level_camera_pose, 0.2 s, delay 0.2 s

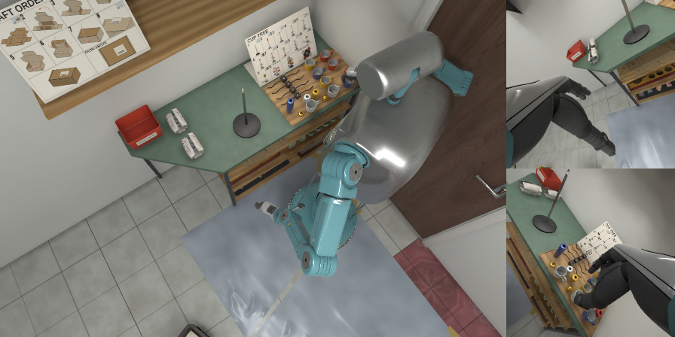R 414 1448 982, 0 100 1, -80 -1 59, 33, tips 15 14 124, 15 80 125, 6 44 74. L 24 1554 384, 0 100 0, 81 0 -59, 96, tips 15 12 123, 21 -106 124, 4 -106 125. Base. Camera 2586, -3 93 36, 100 3 0
R603862495500600501420499559033t500500500i500500500m500500500 L506888346500600500581500441096t500500500i500500500m500500500 B500500500

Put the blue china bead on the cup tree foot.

R603862496500600500420500559033i500501500 L506888347500600500581500441096 B598471560
